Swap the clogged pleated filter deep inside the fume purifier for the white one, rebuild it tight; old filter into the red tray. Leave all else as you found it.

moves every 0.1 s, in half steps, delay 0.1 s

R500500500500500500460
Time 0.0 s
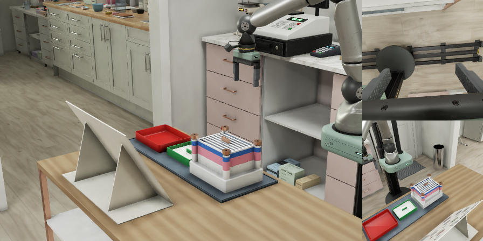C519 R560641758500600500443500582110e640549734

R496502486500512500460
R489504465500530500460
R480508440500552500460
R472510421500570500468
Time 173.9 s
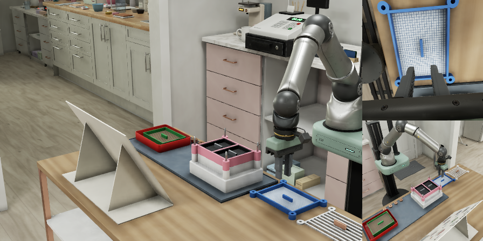C519 R575678617499600499418499442026e611577688

hold
R505518491
R512538483
R516548478
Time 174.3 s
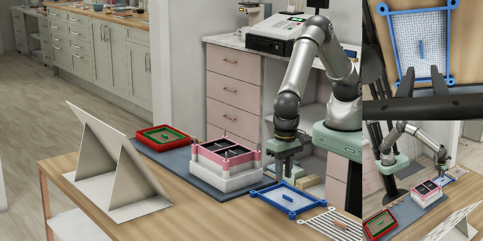C519 R576680615500600499418499443026e611578688

R514546477
R509542486
R504536495
R503532499
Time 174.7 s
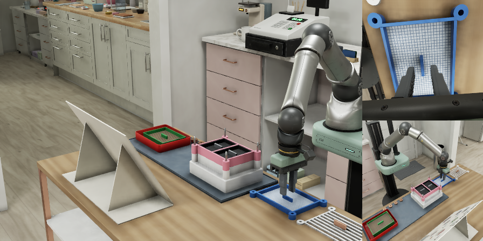C519 R578690612500600499418499443026e610583682

R501528498
R500516500
hold
hold
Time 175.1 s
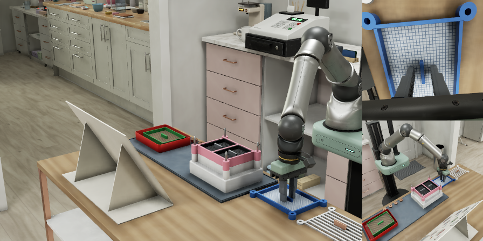C519 R578695612500600499418499443026e609586680

hold
R500500500500500500474
hold
hold
hold
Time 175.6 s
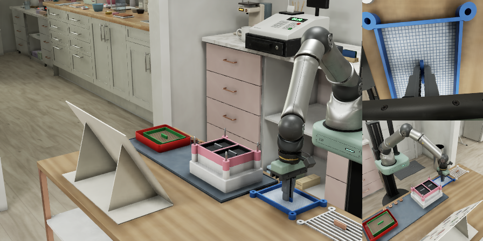C519 R578695612500600499418499443005e609586680

R500496500
R500478500
R500456500
R500430500
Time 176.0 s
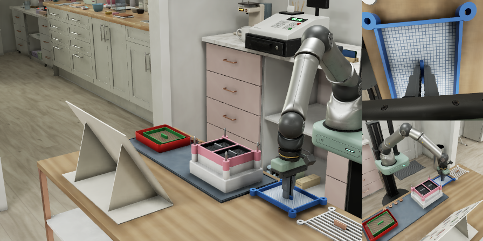C519 R578691612499600499418499443005e610585681

R498408499
R495398503
R491400508
R482404517
